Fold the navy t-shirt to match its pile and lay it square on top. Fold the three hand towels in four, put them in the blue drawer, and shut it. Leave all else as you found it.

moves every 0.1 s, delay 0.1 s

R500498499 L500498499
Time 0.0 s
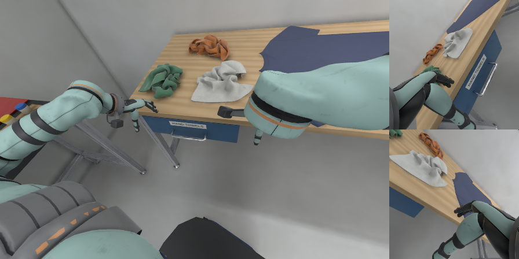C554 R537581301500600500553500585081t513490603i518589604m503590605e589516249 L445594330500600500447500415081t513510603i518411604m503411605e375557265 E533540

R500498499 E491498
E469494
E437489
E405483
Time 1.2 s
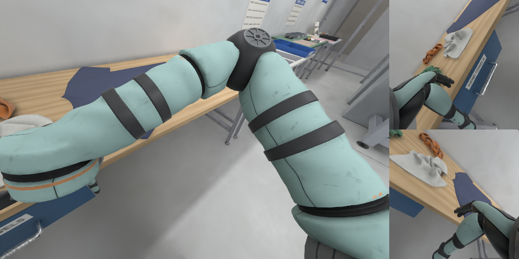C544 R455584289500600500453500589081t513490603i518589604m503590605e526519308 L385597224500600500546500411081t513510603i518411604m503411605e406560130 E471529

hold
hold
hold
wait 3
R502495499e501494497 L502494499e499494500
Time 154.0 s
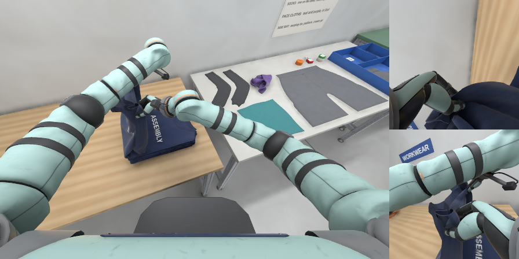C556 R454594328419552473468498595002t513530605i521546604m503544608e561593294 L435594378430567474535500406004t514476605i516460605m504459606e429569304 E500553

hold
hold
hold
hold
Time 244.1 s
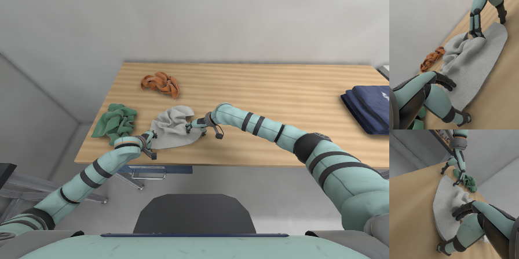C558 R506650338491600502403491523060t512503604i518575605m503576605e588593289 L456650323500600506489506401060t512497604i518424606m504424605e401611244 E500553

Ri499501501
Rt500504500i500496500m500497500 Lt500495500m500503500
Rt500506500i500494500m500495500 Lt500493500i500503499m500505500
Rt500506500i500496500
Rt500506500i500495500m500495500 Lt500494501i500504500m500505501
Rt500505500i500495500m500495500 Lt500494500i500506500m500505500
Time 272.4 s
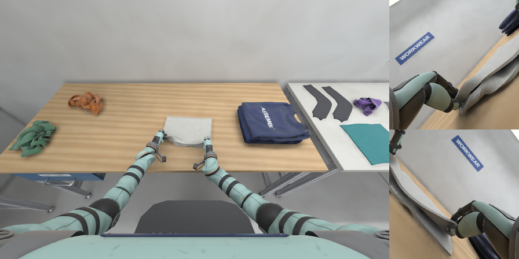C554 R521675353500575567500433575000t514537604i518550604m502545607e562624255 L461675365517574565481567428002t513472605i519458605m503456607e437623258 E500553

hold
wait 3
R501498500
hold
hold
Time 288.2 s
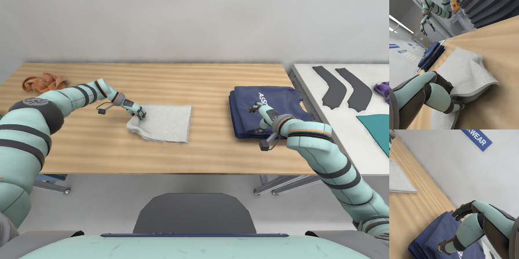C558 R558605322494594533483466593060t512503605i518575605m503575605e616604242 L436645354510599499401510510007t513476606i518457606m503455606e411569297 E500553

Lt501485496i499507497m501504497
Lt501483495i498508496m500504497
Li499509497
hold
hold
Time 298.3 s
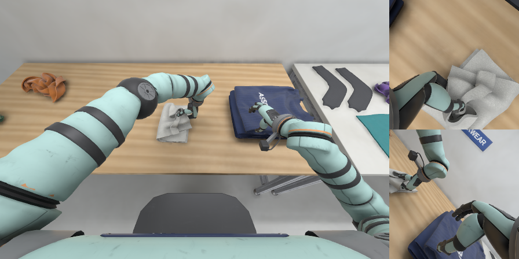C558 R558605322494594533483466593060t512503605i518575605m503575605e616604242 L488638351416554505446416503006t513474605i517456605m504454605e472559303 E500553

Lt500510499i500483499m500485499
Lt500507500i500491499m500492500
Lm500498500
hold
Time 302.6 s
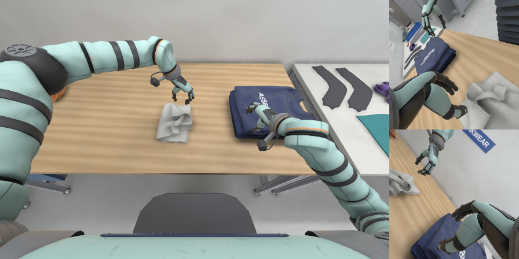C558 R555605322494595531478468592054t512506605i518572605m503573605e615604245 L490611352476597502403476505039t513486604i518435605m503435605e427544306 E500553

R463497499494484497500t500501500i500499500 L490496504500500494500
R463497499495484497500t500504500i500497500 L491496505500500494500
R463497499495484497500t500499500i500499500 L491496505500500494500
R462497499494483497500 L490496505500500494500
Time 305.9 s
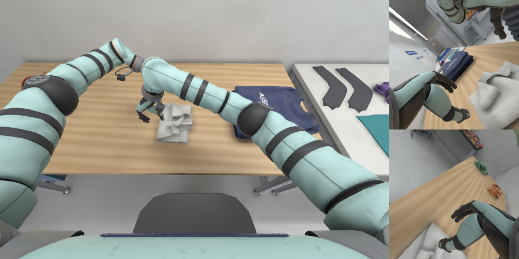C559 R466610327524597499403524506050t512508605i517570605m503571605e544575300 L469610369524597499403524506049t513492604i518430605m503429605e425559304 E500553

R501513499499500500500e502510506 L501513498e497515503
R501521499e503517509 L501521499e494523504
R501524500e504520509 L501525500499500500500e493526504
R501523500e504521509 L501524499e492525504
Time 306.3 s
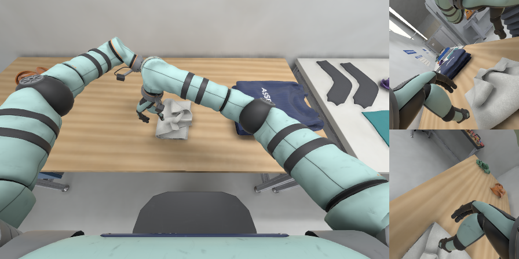C560 R466611324524597498403524506050t512508605i517570605m503571605e545573299 L469612366524597498403524506049t513492604i518430605m503429605e422558302 E500553

R501521499e503520510 L501520498e490523504
R501516498e504516511 L501515497501500500500e488521503
R501509497e504512513 L502508497e487518503
R501501498501500500500e503502509 L501500497e493509502
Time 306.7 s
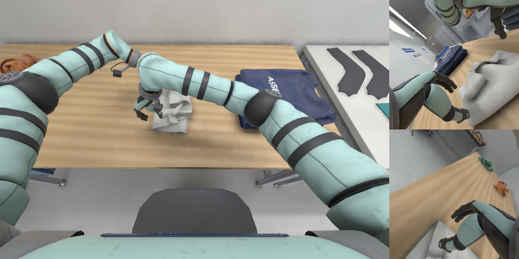C563 R466609318524597498403524506050t512508605i517570605m503571605e547570298 L469610361524597498403524505049t513492604i518430605m503429605e417557297 E500553

Re501497503 L501497498
hold
hold
hold
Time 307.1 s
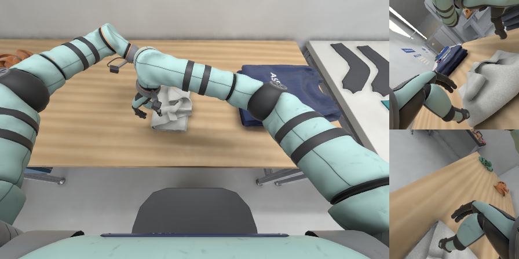C563 R466607317524597499403524506050t512508605i517570605m503571605e548568299 L469607359524597499403524506049t513492604i518430605m503429605e414556296 E500553

R501503501t500502500i500497500m500497500 L500503499t500496500i500503500m500503500
R500506502t500503500i500498500m500499500 L499506498t500497500i500502500m500501500
R499509502500499500500t501507500i500495500m500497500 L499510498500501499500t500492500i500505501m500502500
R499512502t500501500i500499500m500499500 L498512497t500499500i500501500
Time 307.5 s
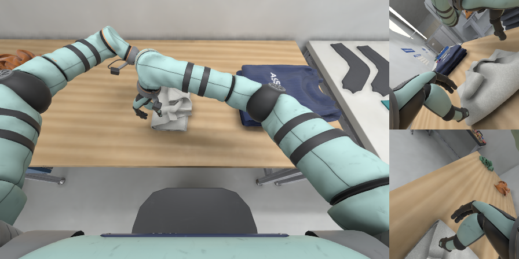C563 R466609318524597499403524506046t513510605i517568605m504569606e548569299 L469609359525597498403525506045t513489604i518432605m503431605e414557296 E500553

R499513502t500505499i500496499m500497499 L499513497500501499500t500495500i500504500m500503500
R499514503t500499500i500501500m500499500 L499513497501501499500t500501500i500501500
R499514503500499501500 L498514497501501499500t500497500i500503500m500501500
R499512503 L499513498500501499500t500501500i500499500m500501500
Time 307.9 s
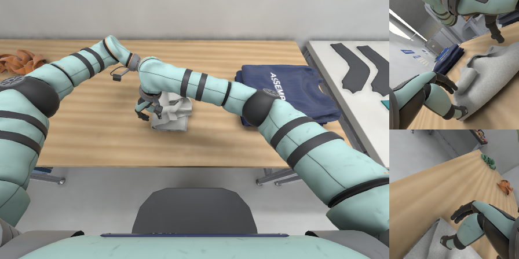C563 R465616319524597499403524505040t513513604i517566605m504567605e546572297 L468616359527596498404527508039t513486604i518435605m504433605e416561296 E500553

R499510502 L500510498t500501500i500499500
R500507501500500500500 L499507497500501500500
hold
hold
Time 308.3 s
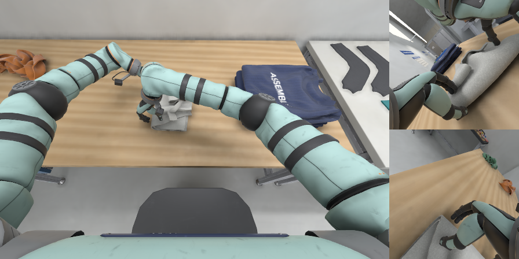C563 R464620320524597498403524504043t513512605i517567605m504567606e545574296 L467620359528596498404528509040t513486604i518434605m504434605e418564296 E500553

hold
R501499499
hold
R501500499 L501500498
R501501499 L501501498
R501502499 L502503498
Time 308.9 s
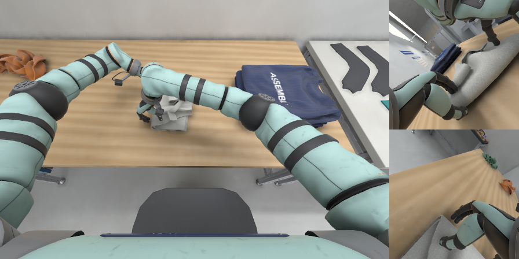C563 R464621321524597498403524504043t513512605i517567605m504567606e545574296 L467621359528596498404528509040t513487604i518434605m504434605e418565296 E500553

R502503498 L502504498
R502504498 L501504498
R501504499 L501504498
R501503499 L502503498
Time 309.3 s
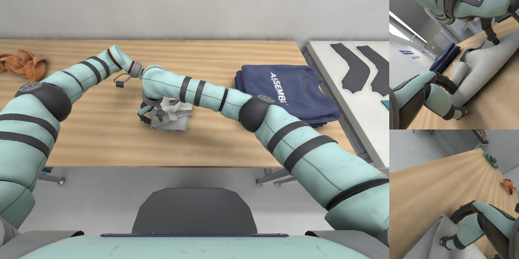C563 R465623320524597498403524504043t513512605i517567605m504567606e545575295 L467623359528596498404528509040t513487604i518434605m504434605e420566296 E500553

R501502499 L502502498
hold
Rt500499500
hold
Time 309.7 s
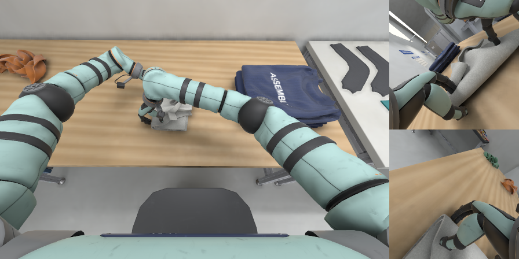C563 R465624321524597499403524504043t513512605i517567605m504567606e544576295 L467624359528596498404528509040t513487604i518434605m504434605e421567297 E500553

hold
Rt500505500i500495500m500495500 Lt500495500i500505500m500505500
hold
Ri500495500m500495500 Lm500505500
Rt500505500i500494500m500494500 Lt500496500i500505500m500506500
R501499499i500495500m500494500 Lt500496500i500505500
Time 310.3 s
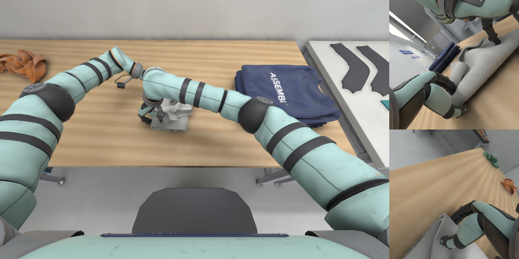C563 R465624321524597498403524504036t513514605i517563605m504563606e544576295 L467624359528596498404528509033t513483604i518438605m503437606e421567297 E500553

Rt500505500i500494500m500494500 Li500505500m500506500
Rt500506500i500494500m500494500 Lt500496500i500506500m500506499
Ri500494500m500494500 Lt500496500i500506500m500507499
Rt500507500i500494500m500494500 Lt500496500i500506500m500507499
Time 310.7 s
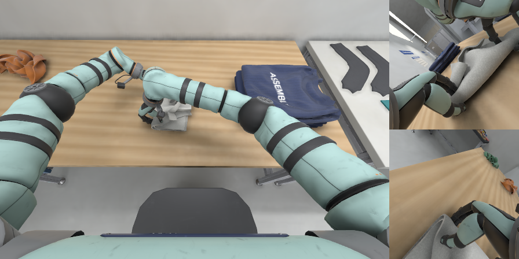C563 R465624321524597499403524504028t512515605i517556606m504556606e544576295 L467624359528596498404528509026t513479604i518441606m503441606e421567297 E500553

Rt500508499i500494499m500494499 Lt500496500i500507499
Rt500503499i500494499m500494499 Lt500496500i500508499m500504499
Ri500494500m500494500 Lt500495500i500504499m500501499
Rm500495500 Lt500495499
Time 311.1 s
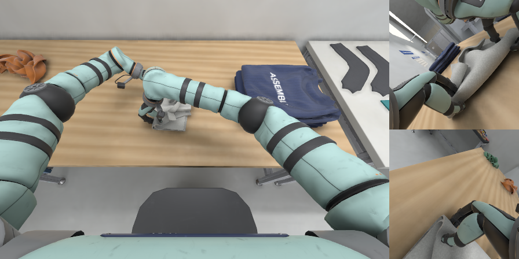C563 R465624321524597499403524504020t512517605i517550605m504550605e544576295 L467624359528596498404528509020t513476605i518444606m503444606e420567297 E500553

Ri500495500m500494500 Lt500494499
Ri500493499m500494499 Lt500494499
Rm500494499 Lm500501500
Ri500494498m500493499 Lt500499499i500504499
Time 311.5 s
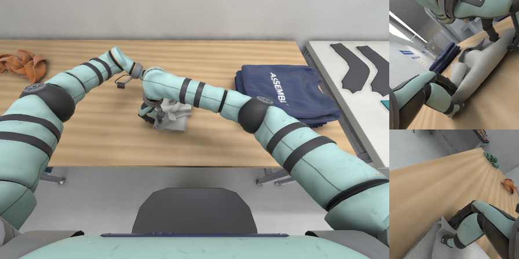C563 R465624321524597499403524504016t512516605i518545606m504545606e544576295 L467624359528596498404528509018t513474605i518443606m503443606e421567297 E500553

Rt501507499i500497499m500498499 Lt500495498i500507498m500503499
Rt501512498i500495498m500497498 Lt500491497i499509497m500505498
Rt502517497i499493497m500497497 Lt501488496i499511497
Ri499492497 Lt501489497
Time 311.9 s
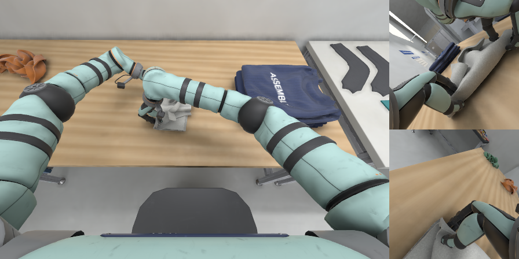C563 R465624321524597499403524504014t512516605i518542605m503542606e544576295 L467624359528596498404528509017t513473604i518444605m503443605e421567297 E500553

Rt502515497m501496498
Ri499492497
Rt502515497m501495498
Ri499492497
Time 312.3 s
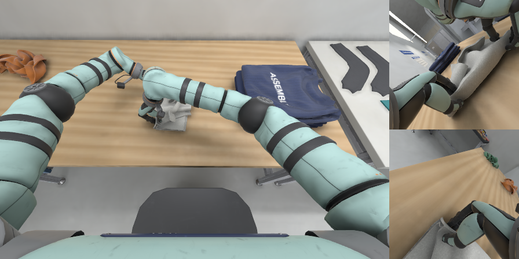C563 R465624321524597499403524504010t512519604i518541605m504542605e544576295 L467624359528596498404528509013t513471604i518445605m503444605e421567297 E500553

Rt502515497i499492497m500494498
hold
hold
Ri499492496
Rt502516497
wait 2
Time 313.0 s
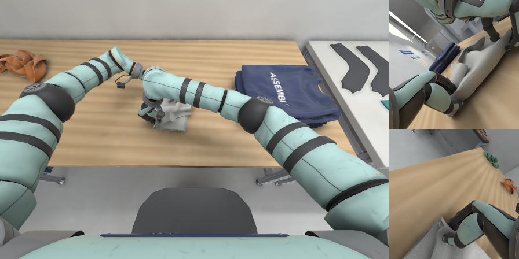C563 R465624321524597499403524504010t512519605i518541605m504541606e544576295 L467624359528596498404528509013t513471604i518445605m503444605e421567297 E500553

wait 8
R503494500500500501500t503521495i498488495m500492496 L502495499500500502500t501486495i500512496m500506498
R505488499500500503500t503524493i498486494m501491495 L504488498500500504500t502483494i500514496m500507498
R507482499500500505500t503524492i497486493 L506481498501499506500t502483493
R508476498500500506500t502526492i496486493m501490495 L508475497501499507500
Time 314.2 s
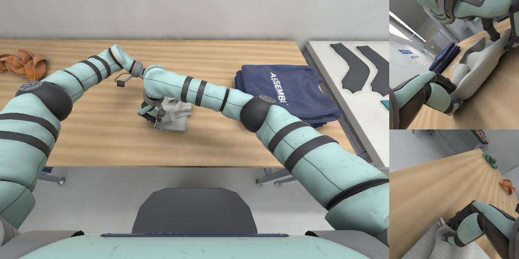C563 R465622321522597499403522504008t512520605i519539605m503541606e546576296 L468622359525597498404526509008t513468603i518447605m503446604e419565297 E500553

R509473496500500506500 L509471496501500507500i499513496
R509472495500501506500 L509471495500500507500
R509473495500501506500 L508472495500499507500t501485494i498513495m501505498
R509473495500500506500t503526492 L508473496501499507500
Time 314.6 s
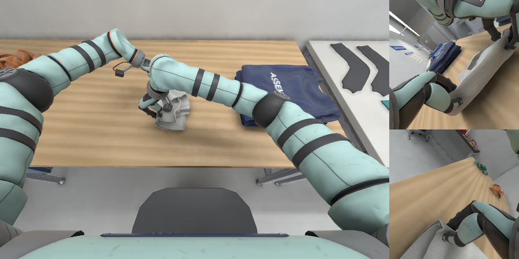C563 R468611320513599499401513505007t512520605i518539604m504540606e554574298 L471611358515599499401515508007t513467603i519449605m503447604e415556297 E500553

R509473496500500506500 L508473496501499507500
R509473496500501506500 L509472495500500507500t502484493
R508473495500500506500 L508472496500500506500
R508473495500500506500 L508472496500499506500
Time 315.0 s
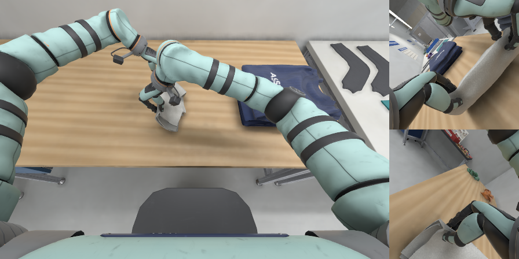C563 R472599318504600500400504506007t512521605i518539604m503540606e561572299 L474600356504600500400504507007t513468603i517449605m504448604e415546298 E500553

R508473495500500507500 L508472495500500506500
R508473495500500507500 L508473496500500506500
R507473495500500506500 L507473496501499507500
R507474496500500506500 L507473496501499506500
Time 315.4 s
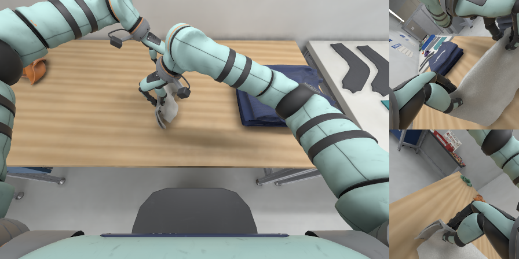C563 R474588316494600500400494506006t512521605i518539605m503541606e567569300 L477588355495600500400495507007t513468603i517449605m504448604e417538298 E500553

R506479496500500505500 L506478496500500505500
R504484496500500504500t503526492 L504484497500500504500
R502491498 L502491498
hold
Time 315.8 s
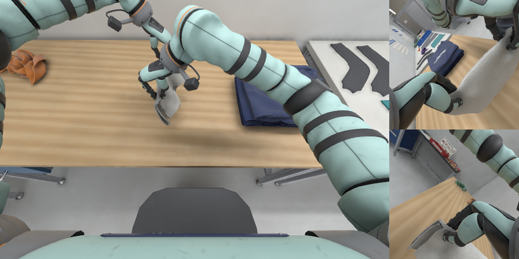C563 R476579315486599501401486506006t512521605i518539605m503541607e571567301 L478579354487599501401487506007t513468603i517449605m504448604e419531299 E500553

Lt502483493
hold
L501498498
hold
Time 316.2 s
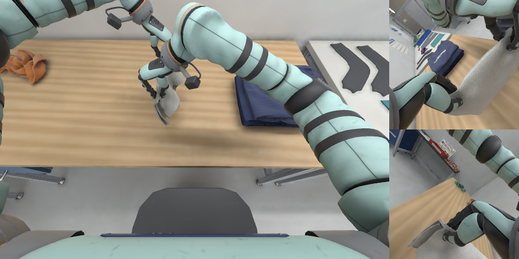C563 R477578315486599500401486506006t512521605i518539605m503541607e571567301 L479578354486599501401486506007t513468603i517450605m504448604e420530298 E500553

hold
hold
hold
hold
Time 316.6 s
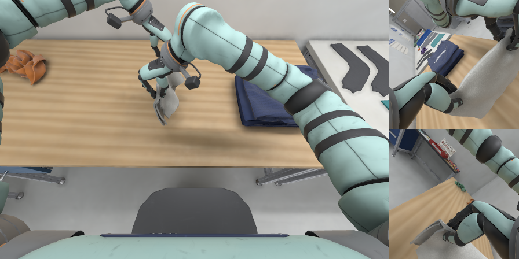C563 R476578315486599500401486506006t512521605i518539605m503541607e571567301 L479578354486599501401486506007t513468603i517450605m504448604e419530298 E500553

hold
hold
hold
hold
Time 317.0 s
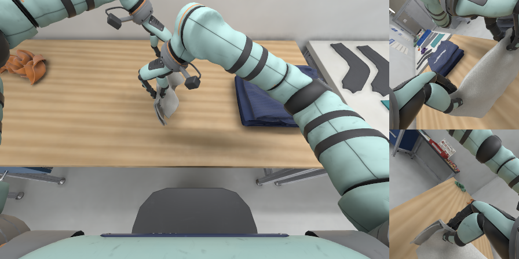C563 R476578315486599500401486506006t512521605i518539605m503541607e571567301 L479578354486599501401486506007t513468603i517450605m504448604e419530298 E500553

hold
hold
hold
hold
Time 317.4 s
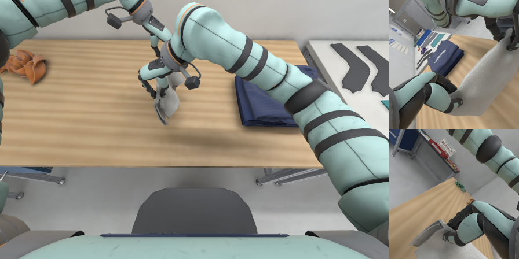C563 R476578315486599500401486506006t512521605i518539605m503541607e571567301 L479578354486599501401486506007t513468603i517450605m504448604e419530298 E500553

hold
hold
hold
hold
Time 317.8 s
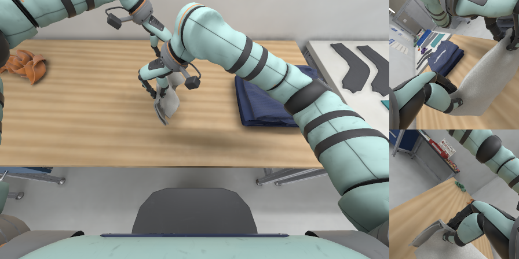C563 R476578315486599500401486506006t512521605i518539605m503541607e571567301 L479578354486599501401486506007t513468603i517450605m504448604e419530298 E500553

hold
hold
R501498498 L501498499
R505499498499499497500e500500500 L505498499501500497500
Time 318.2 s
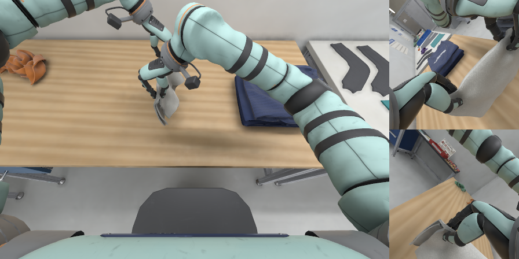C563 R476578315486599500401486506006t512521605i518539605m503541607e571567301 L479578354486599501401486506007t513468603i517450605m504448604e419530298 E500553

R510499497498499494500 L509499498501500494500
R514500496498500491500 L514501497501501491500
R517502496497500488500 L517503497502501487500
R517505496496499486500 L517505497503501486500
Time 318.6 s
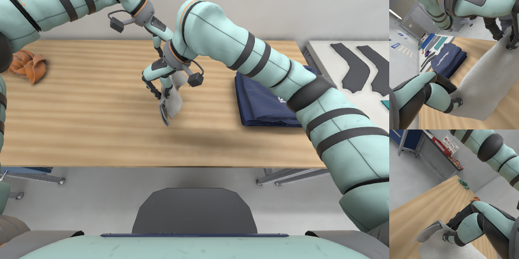C563 R481579315494600498400494506006t512521605i518539605m503541607e572564301 L483579354495600502400495506007t513468603i517449605m504448604e419533298 E500553

R515506497496499486500 L515507497503500486500
R512508497496499486500 L513508498502500485500
R511509497496499486500 L510510499502500485500
R509512498497500486500 L508513499502501485500
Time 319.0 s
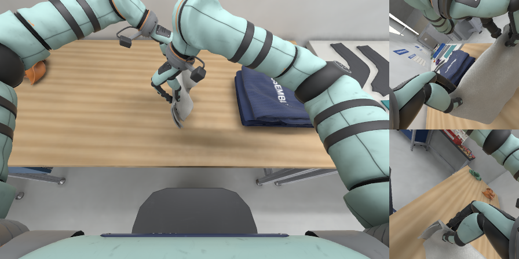C563 R488582314515599493401515504006t512520605i518539604m503540606e572556303 L490582353516599506401515507006t513467603i517449605m504448604e415541298 E500553

R507514498498499486500 L507515499501501486500
R505517498499499486500t503527491 L505518499500501486500
R503520498499499487500 L504520499500501487500
R501521498499499488500 L501521500499501488500
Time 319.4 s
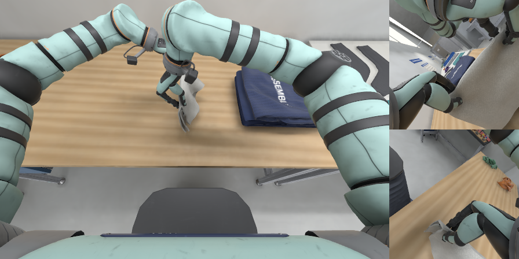C563 R492589314535593489407536502006t512520605i518538604m504539606e568552304 L494589353536593506407536509006t513466603i517448605m504447604e413553296 E500553

R498521498500499490500 L498521500499501489500
R493520498500499491500 L493521499500500491500
R489518497500499493500 L489519499500500492500
R486517497500499494500 L486517499500500493500
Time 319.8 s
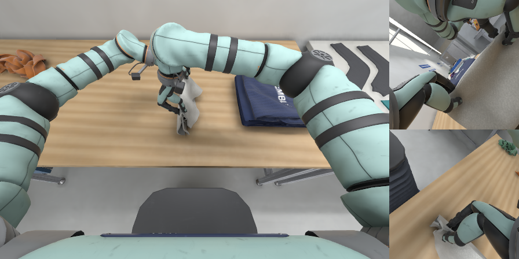C563 R491598314550586489414550500006t512520605i518538604m504539605e560553304 L493598353551586504414550509006t513466603i517448605m504447605e413565294 E500553

R485517498500500494500 L486516499500500494500
R485516498500500495500 L485516500500500495500
R485515498500499496500 L485516500500501495500
R484515498501499496500t503528491 L485515499500501496500
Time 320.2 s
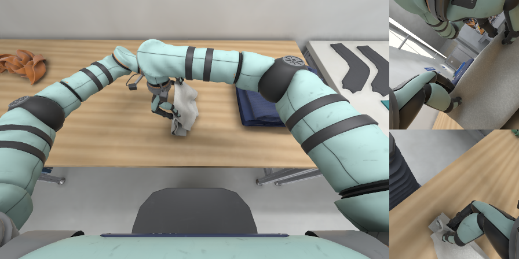C563 R485606314558581488419558499006t512520605i518538604m504539605e549555302 L487606353559581504419558510006t513466602i517448605m504447605e413572291 E500553

R483514498501500496500 L484514499500500496500
R482513498500500497500 L482513499500500496500
R482513498500499497500 L482512499500500497500
R482513498500499497500 L483512499500500497500
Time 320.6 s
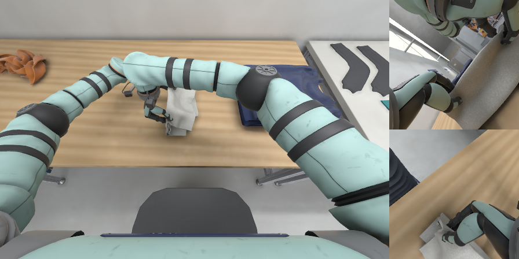C563 R478613314563577488422563499006t512520605i518538604m504539605e537558299 L480613353564577503423563510006t513465602i517447605m504447605e413576290 E500553

R483511498501500498500e469502485 L483512499
R486509498501500499500e474498486 L486509499500500498500
R489506498501499499500e479499487 L490505499
Re487500492 L495501499
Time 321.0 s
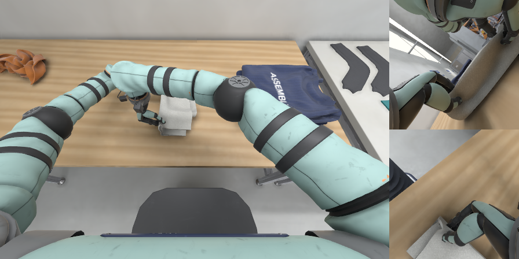C563 R471618314566574488425566498006t512519605i518538604m504539605e525558292 L472618353567574503426566510006t513465602i517447605m504447605e415578289 E500553

hold
hold
R501499497
hold
